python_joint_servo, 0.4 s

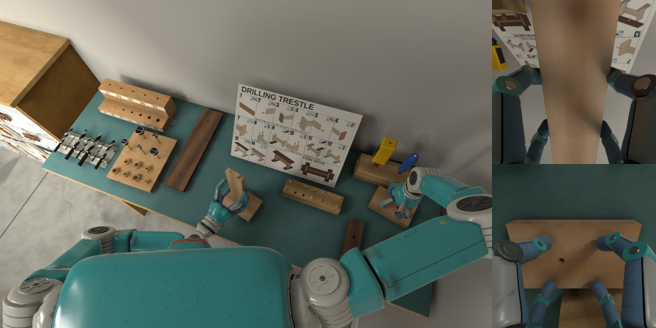R joints 67 90 -119 82 -62 38 161, 318 -635 37, -1 1 -100, 99 13 0, 67, tips 0 -41 123, 41 0 123, 0 40 123, -40 0 123. L joints 34 16 -85 104 -58 -56 46, 368 -94 140, 78 -62 0, 44 57 -70, 79, tips 0 48 123, 45 0 122, 0 -45 122, -48 0 123. Torso joints 570. Base. Camera 28 -166 1025, 44 4 -90, -4 -100 -7
right.servo_j([1.166, 1.574, -2.083, 1.429, -1.079, 0.669, 2.804])
right.gripper.move(0.067)
right.move_thumb(0.000, -0.041, 0.123)
right.move_index(0.041, 0.000, 0.123)
right.move_middle(0.000, 0.040, 0.123)
right.move_ring(-0.040, 0.000, 0.123)
left.servo_j([0.588, 0.286, -1.485, 1.823, -1.005, -0.978, 0.803])
left.gripper.move(0.079)
left.move_thumb(0.000, 0.048, 0.123)
left.move_index(0.045, 0.000, 0.122)
left.move_middle(0.000, -0.045, 0.122)
left.move_ring(-0.048, 0.000, 0.123)
torso.move(0.570)
base.move(0.000, 0.000, 0.000)

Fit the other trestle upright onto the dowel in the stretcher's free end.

right.servo_j([1.117, 1.531, -2.070, 1.381, -1.041, 0.643, 2.772])
right.gripper.move(0.068)
right.move_ring(-0.041, 0.000, 0.123)
left.servo_j([0.591, 0.281, -1.483, 1.817, -0.999, -0.977, 0.799])
left.gripper.move(0.064)
left.move_thumb(0.000, 0.007, 0.110)
left.move_index(-0.015, -0.008, 0.083)
left.move_middle(0.007, 0.015, 0.084)
left.move_ring(0.005, -0.006, 0.097)
base.move(0.000, 0.000, -0.001)
